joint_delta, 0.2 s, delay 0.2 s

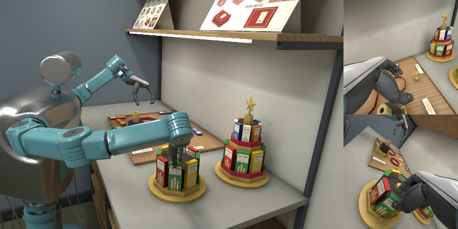R joints 118 41 -89 45 135 -90 -69, 635 -288 149, 0 17 -99, 18 97 17, 25, tips 15 27 125, 21 66 125, 3 66 125. L joints 141 40 -85 121 84 -93 119, 503 113 239, 21 -37 -91, -87 -50 0, 61, tips 15 -9 124, 21 -85 125, 4 -85 125. Torso joints 160. Base. Camera 582 -1041 568, 4 95 -32, 100 -3 3

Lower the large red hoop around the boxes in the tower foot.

R531469513441491453508510t500496500i500505500m501505500 L500500500500500500500501t500500500i500500500m500500500 B500500500
